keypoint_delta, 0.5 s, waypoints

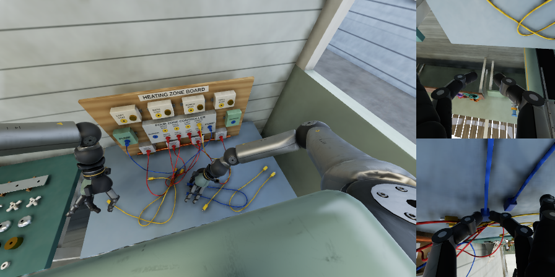R -89 742 248, -59 81 -4, 3 -3 -100, 6, tips 0 -13 143, 23 86 142, 0 11 146, -23 85 142. L -403 593 102, -1 80 -60, 99 9 11, 25, tips 0 22 145, 23 -102 129, 0 -21 147, -23 -101 131. Base. Camera 776, 0 80 60, 100 0 0

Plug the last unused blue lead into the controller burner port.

R448402506504496531486490547t500534477i500494502m500451456r500495503 L500500500496500499505500500t500500500i500500500m500500500r500497497 B500500500
